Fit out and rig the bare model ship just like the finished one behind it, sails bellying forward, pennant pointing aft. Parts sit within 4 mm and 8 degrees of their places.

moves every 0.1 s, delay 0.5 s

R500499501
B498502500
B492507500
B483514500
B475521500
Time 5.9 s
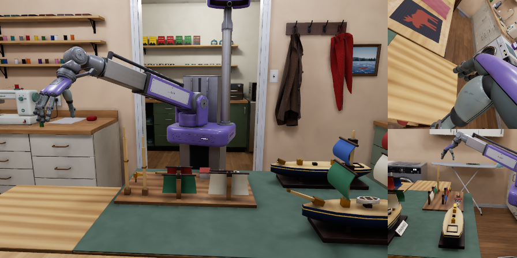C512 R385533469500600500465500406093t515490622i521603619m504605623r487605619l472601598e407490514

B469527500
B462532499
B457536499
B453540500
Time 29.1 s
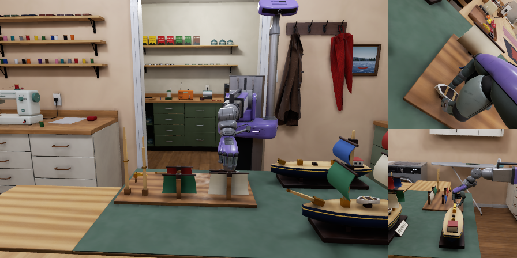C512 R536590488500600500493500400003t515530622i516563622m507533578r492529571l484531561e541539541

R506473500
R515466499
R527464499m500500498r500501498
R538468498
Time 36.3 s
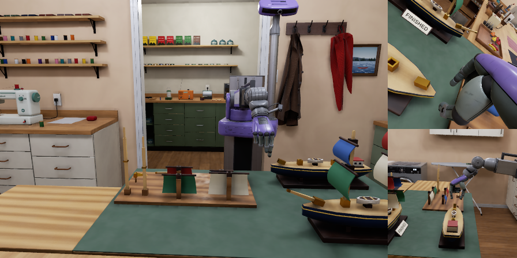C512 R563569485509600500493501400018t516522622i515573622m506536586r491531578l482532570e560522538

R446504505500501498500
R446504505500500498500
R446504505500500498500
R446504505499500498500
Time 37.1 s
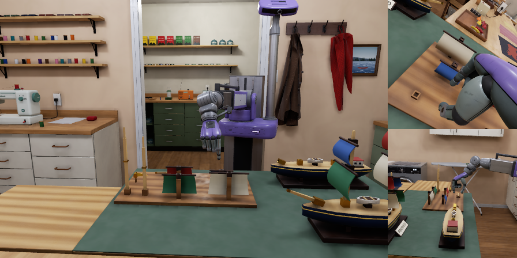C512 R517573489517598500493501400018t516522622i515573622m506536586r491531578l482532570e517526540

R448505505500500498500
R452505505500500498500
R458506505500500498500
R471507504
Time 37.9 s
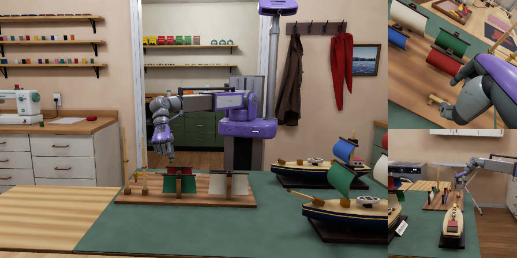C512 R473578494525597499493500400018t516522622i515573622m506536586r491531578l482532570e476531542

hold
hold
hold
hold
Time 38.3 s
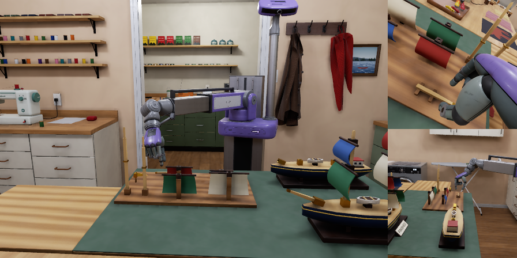C512 R469582494525597499493501400018t516522622i515573622m506536586r491531578l482532570e471534542

R501499501
R502499501
hold
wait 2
R501503500499500499500t499503500
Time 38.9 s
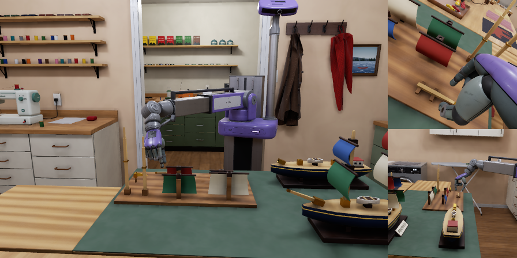C512 R469583494525597499493500400018t516522622i515573622m506536586r491531578l482532570e472535542

R502508500t499504500i500498500
R503514501
R504516501t500502500
R504514500i500498500
R503511500
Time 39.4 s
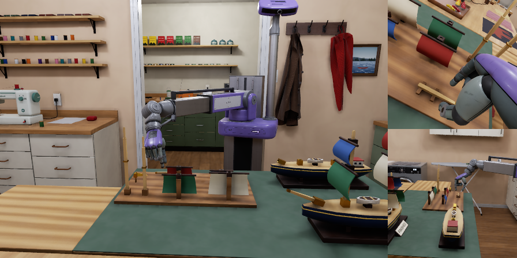C512 R469583494525597499493500400018t516522622i515573622m506536586r491531578l482532570e472536542

R502505501
Ri500503500
Rt501506499i501498500m500499499r500500498l501500500
Rt501500500i500502500m500500501r500500499l500500501
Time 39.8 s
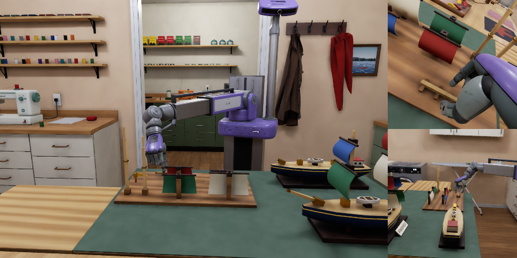C512 R471589494526597498493500400013t515525622i515571623m506536586r491531578l482532570e473541542

Rt500499500i500499500r499500500
Rt499499500r500500501
Rt500503500
hold
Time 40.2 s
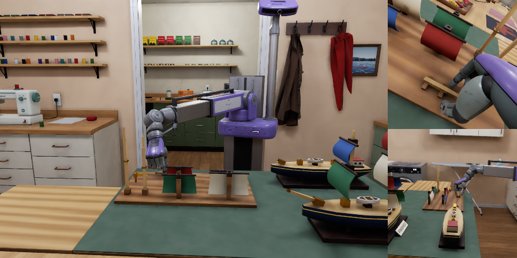C512 R471591494526597498493500400013t515526622i515571623m506536586r491531578l482532570e473543542

Rt500504500r500500499
Rt500503500
Rt500503500
Rt500503500
Rt500503500
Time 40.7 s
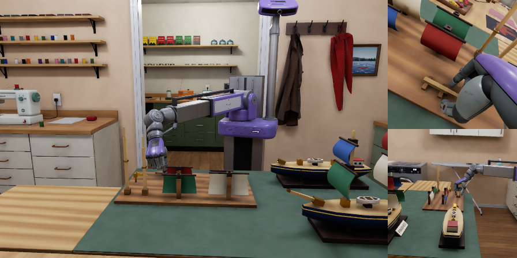C512 R471591494526597498493500400010t515528621i516570623m506536587r491531579l482532570e473543542

Ri500503500
Rt500503500i500504500
hold
Ri499503500
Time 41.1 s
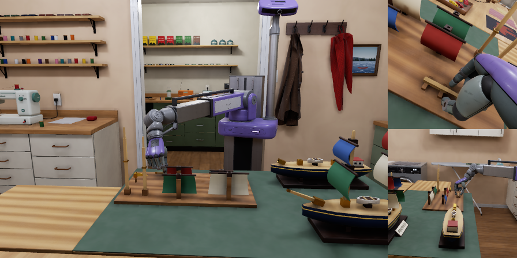C512 R471591494526597498493500400006t515532621i516570623m506536587r491531578l482532570e473543542

Rt499502500i499503500
hold
hold
Rt500502500
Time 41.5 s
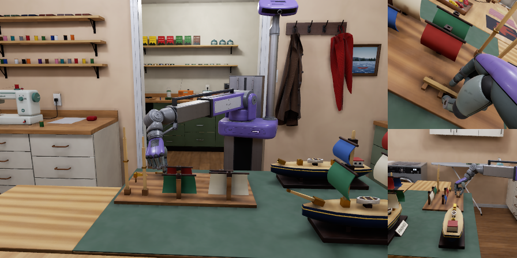C512 R471591494526597498493500400004t515535621i516573623m506536587r491531578l482532570e473543542

hold
hold
Rt500502500
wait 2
Rt500502500m500500499
Rt500503500
hold
Rt500503500
Rt500504500
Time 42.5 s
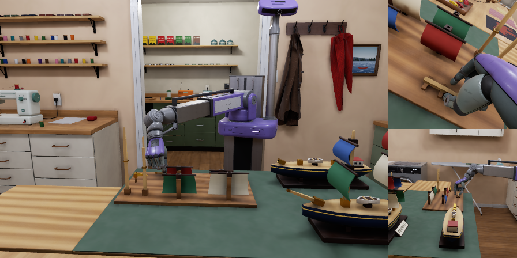C512 R471591494526597498493500400002t515539622i515576623m506537587r491531578l482532570e473543542

Rt500501499
Rt501504498i501495500m500498497r500499497l501500498
Rt500502499i500499500m500499500r500500499l501500500
Rt500503500i500497500
Ri499498500r500500501
hold
Ri500497500
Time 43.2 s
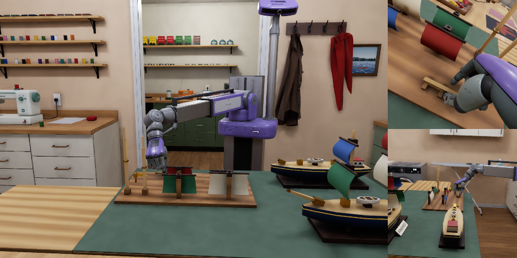C512 R471591494526597498493500400001t515540622i515576623m506537587r491531578l482532570e473543542

hold
Ri500497500
hold
Ri500498500
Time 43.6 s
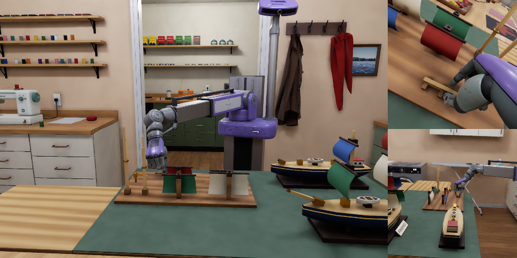C512 R471591494526597498493500400000t516540623i515572623m506537587r491531578l482532570e473543542

Ri500497500
hold
Rt499501499i500497500
Ri501496500
Ri501495499
Rt500501499i501495499
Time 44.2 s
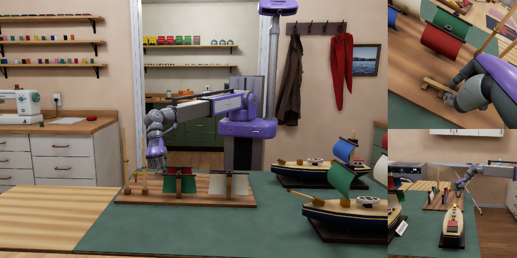C512 R471591494526597498493500400000t515540623i515568623m506537587r491531579l482532570e473543542

Ri500498499
Rt500501499i499503500
Rt500500499i499504501
Ri499504501
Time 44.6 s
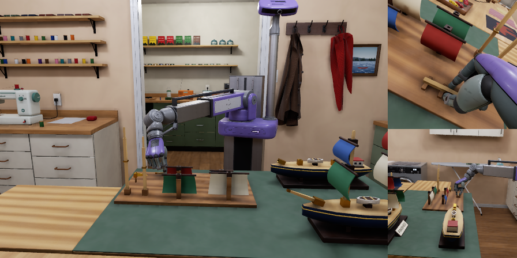C512 R471591494526597498493500400000t515540623i516564623m506537587r491531579l482532570e473543542

hold
Rt500499500i500498500
Ri501496499
Ri501495499
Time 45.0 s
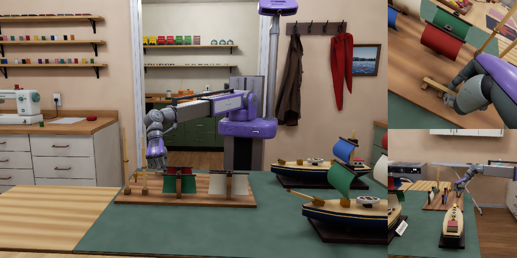C512 R471591494526597498493500400000t515539622i516563622m506537587r491531579l482532570e473543542

Rt500499501i500498500
Rt500499500i499503500
Ri499503501
Ri500499500
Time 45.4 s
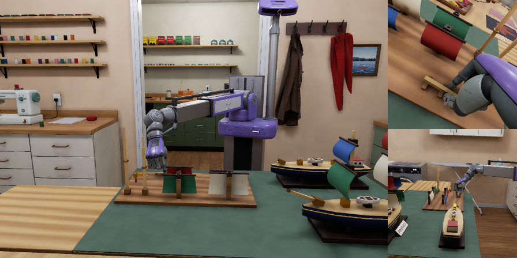C512 R471591494526597498493500400000t515538622i515564623m506536587r491531579l482532570e473543542

Rt500496500i500499500
Rt500492500i500502500
Rt500489500i499507501
hold
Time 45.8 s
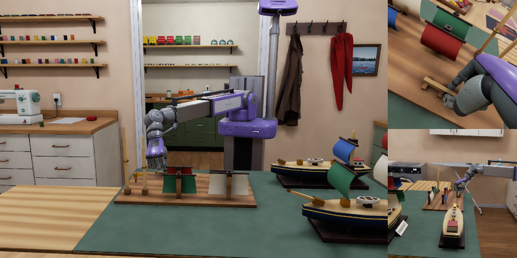C512 R471591494526597498493500400000t515537622i516564622m506536587r491531579l482532570e473543542

hold
hold
hold
hold
hold
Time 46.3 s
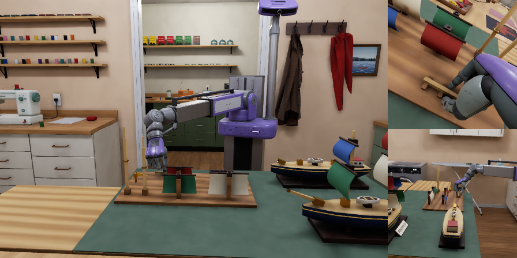C512 R471591494526597498493500400008t515529622i515567623m506536587r491531579l482532570e473543542

hold
Rt500503500i501495499
Rt500505500i501493499
Ri500495499
Rt500504500i500501500
Rt500504500i500502500
Rt500504500
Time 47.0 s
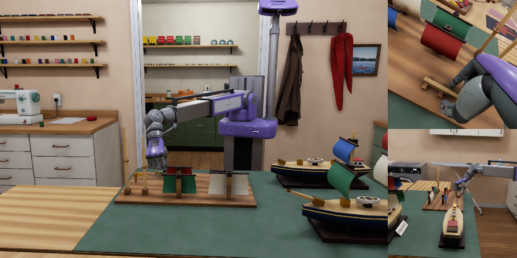C512 R471591494526597498493500400011t515526622i515568623m506536587r491531579l482532570e473543542

Rt500504500i500501500
Rt500504500i499502501
Rt500504500
Ri500500501
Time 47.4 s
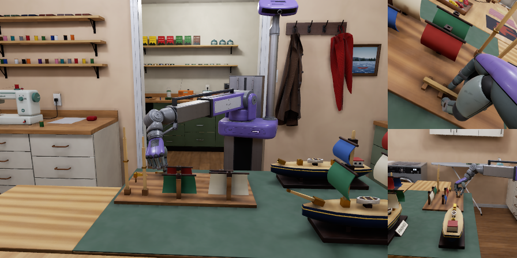C512 R471591494526597498493500400004t515531622i516565622m506536587r491531579l482532570e473543542

Rt500503500i501496499
Rt500503500i501495499
Rt500503500i500497500
Rt500503500i500502500
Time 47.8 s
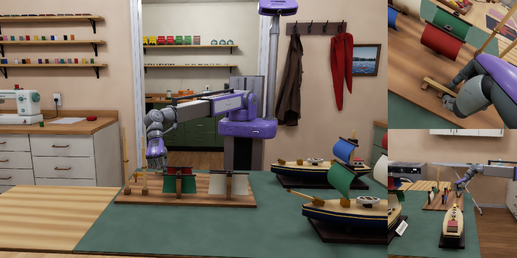C512 R471591494526597498493500400000t515536622i515567623m506536587r491531579l482532570e473543542

Rt500504500
Ri500499500
Rt499504499i500496499
Rt499504499i500495499
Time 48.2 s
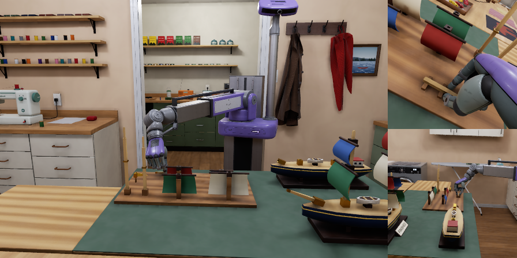C512 R471591494526597498493500400000t515539622i516562622m506536587r491531579l482532570e473543542

hold
Rt500502499i500505501
Rt500508496i500499500m500499498r500500498l500500499
Rt501514494i501492498m500498496r500499496l501499497
Rt501517493i502487497m500498496l502499496
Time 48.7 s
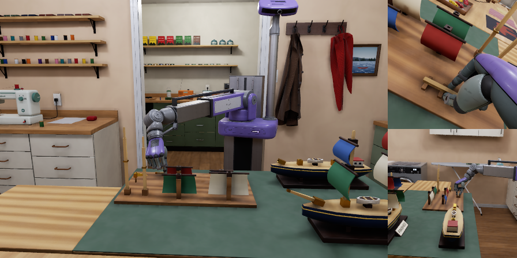C512 R471591494526597498493500400000t516540623i516562622m506537587r491531579l482532570e473543542

Rt501515494m500498496r500499496l502499496
Rm500498496r500499496l502500496
Rt501515494i502488497m500498496r500499496l501499496
Rm501498496r500499496l501499496
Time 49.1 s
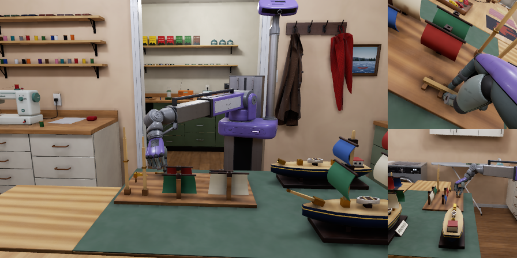C512 R471591494526597498493500400000t516542621i516563622m506537587r491531578l482532570e473543542

R500497501i501487496m501498496r500499496l501499496
R500493501m501498496r500499496
R505488500500500501500t500515494r500499496
R514484500m500499496r500499496l500501499
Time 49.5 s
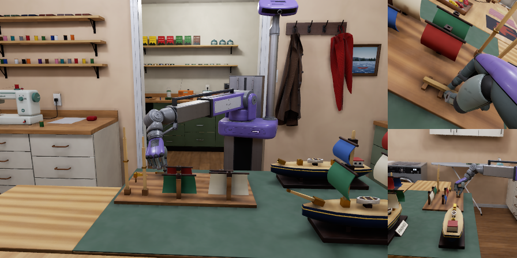C512 R471591494526597498493500400000t516544621i516562622m506537584r492530573l484531564e473543542

R525483499500500503500
R538483498500500504500
R548483497500500505500i502487497m500499496r500500497l500501499
R552486496500500506500
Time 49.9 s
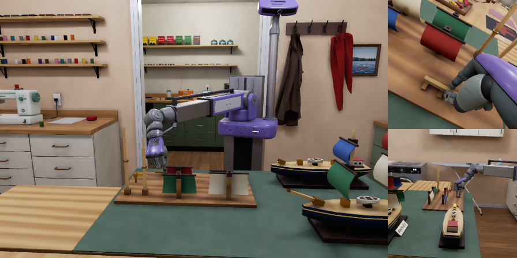C512 R471590494526597498493500400000t517544622i516561622m507536582r492529569l484529559e474540542

R554487496500500506500
R554488496500499505500m501499496r500501498
R555489496500499505500
R554489496501500506500m500499496r500501498
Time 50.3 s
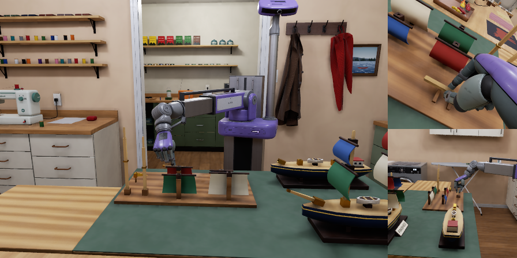C512 R484583493521598498493500400000t516544622i516562622m506537581r492528567l484530558e490534542

R554488496500500506500
R554489497500499505500
R554490497500499505500m500499497
R554489496500500506500
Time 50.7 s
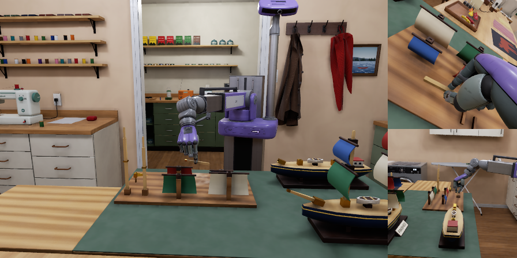C512 R507578490512599499493500400000t516544622i516561622m506536578r492528565l483531557e514529541

R553490496500500506500
R553491497500499505500t501516493m501498498
R548492497500499504500
R539494498500500503500
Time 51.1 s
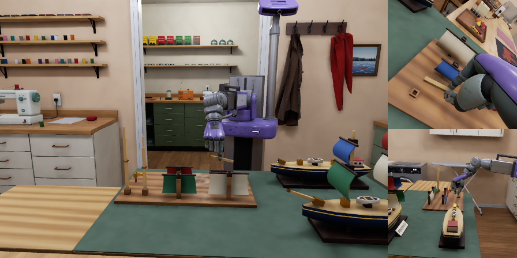C512 R530573488504600500494500400000t516544622i516561622m506536575r492529564l483531556e537525540

R529498499500500502500m500499497
R518501500
R510502500
hold
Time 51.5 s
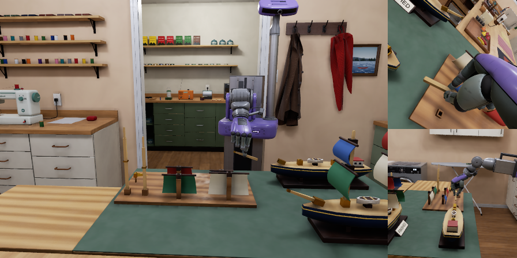C512 R552570486495600500494500400000t516544622i516561622m507535573r492529564l483531556e558522538

R500499501
hold
hold
hold
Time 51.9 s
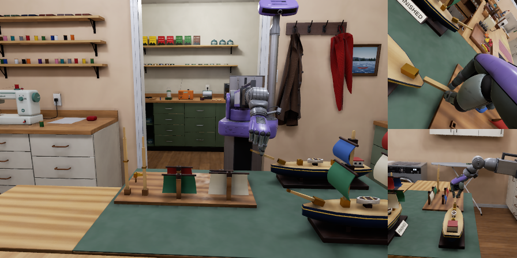C512 R564569485492600500494500400000t516544622i516561622m507534572r492529564l483531556e567522538

hold
R498499501
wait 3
R499500501501501500500
R501501502501501499500
R503501502501501498500
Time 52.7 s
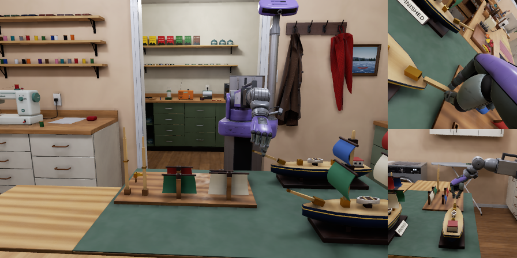C512 R564570484492600500494500400000t516544622i516561622m507534572r492529564l483531556e567522538

R504501501
R504501500
R504501501
R504501501
R505501501
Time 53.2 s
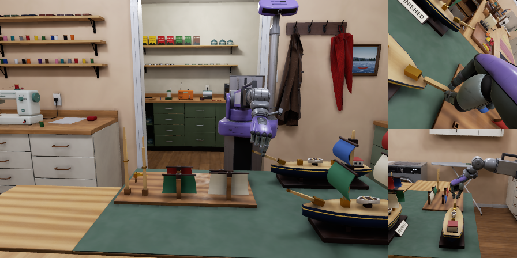C512 R564570485493600501493501400000t516544622i516561622m507534572r492529564l483531556e567522537

R505501501
R504501501
R504501501
R505501501
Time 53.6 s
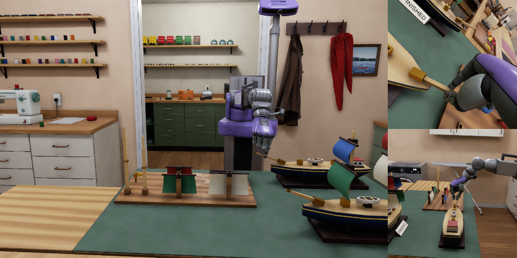C512 R566571485494600502493501400000t516544622i516561622m507534572r492529564l483531556e569523537

R505501501
R504500500
R503500500
R502500501
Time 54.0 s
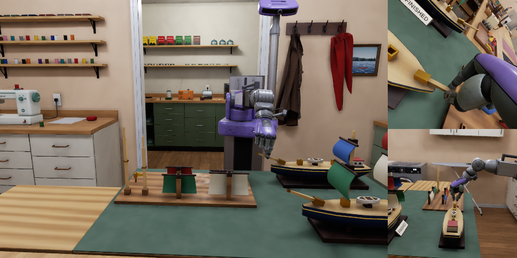C512 R569572484494600502493501400000t516544622i516561622m507534572r492529564l483531556e571524537

hold
Rt502517492i502488497m500499498
R499499501
hold
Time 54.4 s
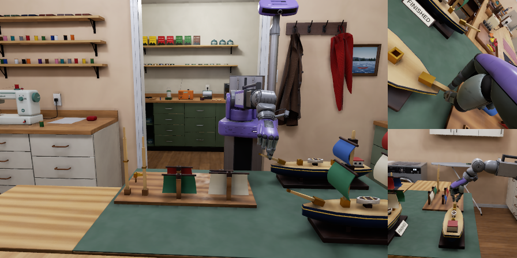C512 R571572484494600502493501400000t516544622i516561622m507534572r492529564l483531556e572524536

hold
Rt501509496i501493499m500499499
Rt500501500i500499500m500500499r500500499
Rt500499500i500501500m500501500r500500501
Rm500501500r499500500
Rt500500499i500501500m500500499r500500499
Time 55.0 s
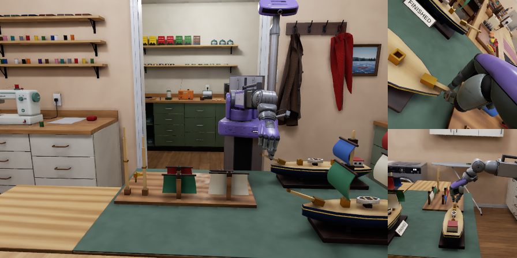C512 R571573484494600502493501400000t516544622i516561622m507534571r492529564l483531556e573524537

Rt500499499i500501500m500500499r500500499
Rt500496500i499504501
Rt500488500i499508501m500500506r499501506l500500506
Rt499485500i499510500m500501506l499500505
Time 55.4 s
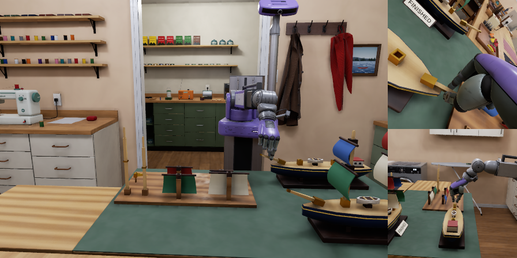C512 R571573484494600502493501400000t516542622i516563622m507534572r492529565l483531557e573524537

Ri499506500m500501510l499501509
Ri500502500m500502506r500501503l500500504
Ri500499500m500501503r500501503l500501503
Ri500498500m500501503r500501503l500501502
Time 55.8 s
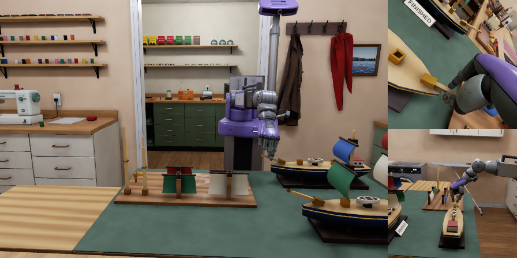C512 R571573484494600502493501400000t516538622i515567623m507534573r492529566l483531558e573524537

Ri500497500r500501503l500501502
R500497501i500498500r500501503l500501503
R500493501m500501502r500500503l500500505
R500487501m500500503l500500504
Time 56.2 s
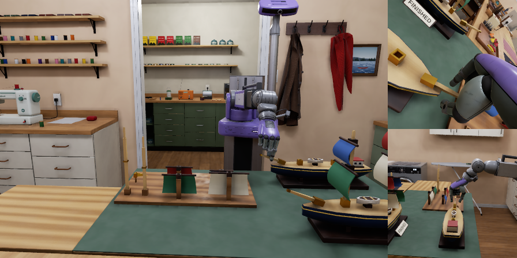C512 R571573484494600502493501400012t515526622i515572623m507536582r492530573l482531565e573524537

R499481501l500500502
R494477500499502499500l500500501
R484475498497506497500
R472476496495510496500
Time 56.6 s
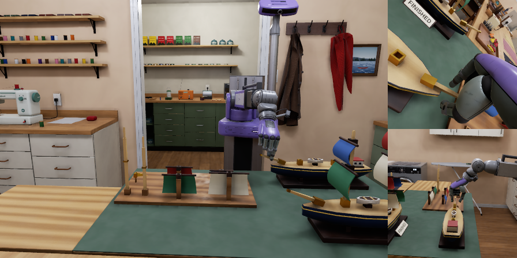C512 R572572484494600502493501400012t515526622i515570623m507536584r492531577l482532568e573523537

R462482496494513495500
R455487495493515494500
R453491494492516494500
R453495495492516494500
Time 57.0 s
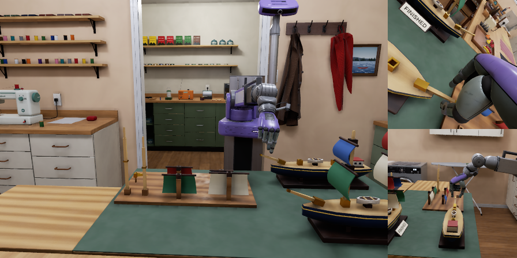C512 R569563484496600500489499401012t515526622i515570623m507536587r492531578l482532570e571516537

R453497495492516494500
R453497495492516494500
R453496495492516494500
R454497495492516495500
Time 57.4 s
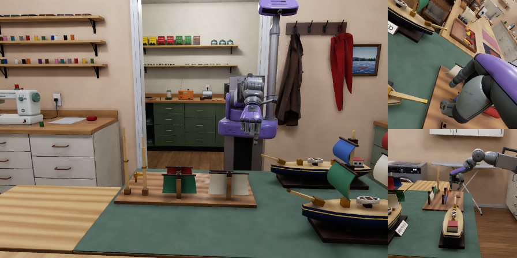C512 R551557481503599490468492406011t515526622i515570623m507536587r492531578l482532570e558514538

R454498495492517495500
R453498495492517494500
R453497495492516494500
R454497495492516494500
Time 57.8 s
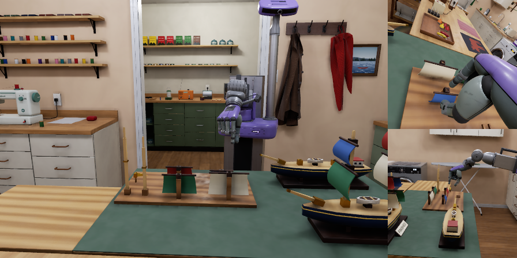C512 R531556478509597477446486417011t515526622i515570623m507536587r492531578l482532570e545516539

R454497495492516494500
R454497495493516495500
R454497495493516495500
R455498494492516494500
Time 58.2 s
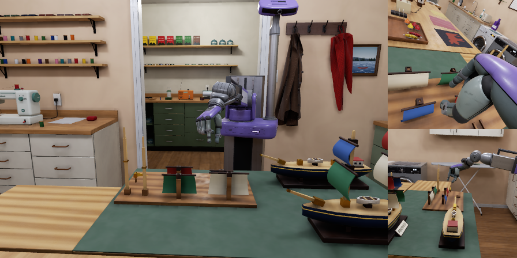C512 R511555475510593464426483435011t515526622i515570623m507536587r492531578l482532570e532518538

R455498495492516494500
R455498495492517494500
R456497495492517494500
R455497494492517495500
